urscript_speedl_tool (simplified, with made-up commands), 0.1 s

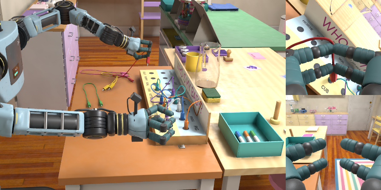R 102 471 838, 100 0 9, 9 -1 -100, 19, tips 19 -18 109, 19 18 109, -19 18 109, -19 -18 109. L 48 511 1558, 84 45 31, 54 -56 -63, 0, tips 19 5 109, 19 -6 109, -19 -7 108, -19 7 108. Base. Camera 696, 1 42 91, 100 -2 0

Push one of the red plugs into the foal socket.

right: speedl(in_tool([0.000, 0.000, 0.000, 0.00, 0.00, 0.00]), a=5)
right: rq_move(212)
right: set_thumb([0.000, 0.000, 0.000])
right: set_index([0.000, 0.000, 0.000])
right: set_middle([0.000, 0.000, 0.000])
right: set_ring([0.000, 0.000, 0.000])
left: speedl(in_tool([-0.009, 0.043, 0.054, -0.54, 0.32, 0.86]), a=5)
left: rq_move(255)
left: set_thumb([0.000, 0.000, 0.000])
left: set_index([0.000, 0.000, 0.000])
left: set_middle([0.000, 0.000, 0.000])
left: set_ring([0.000, 0.000, 0.000])
set_base([0.000, 0.000, 0.00])
